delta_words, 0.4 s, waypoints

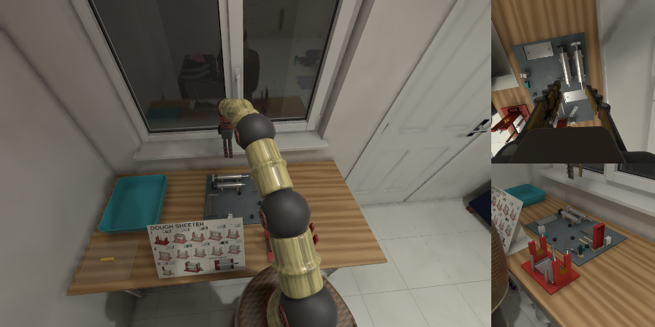R -89 776 796, 0 100 -1, 5 1 100, 54. Base. Camera 1089, 0 74 67, 100 0 0

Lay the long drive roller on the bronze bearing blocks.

R left 19 down 48 away 32 tipaway 1 ccw 6 B500500500
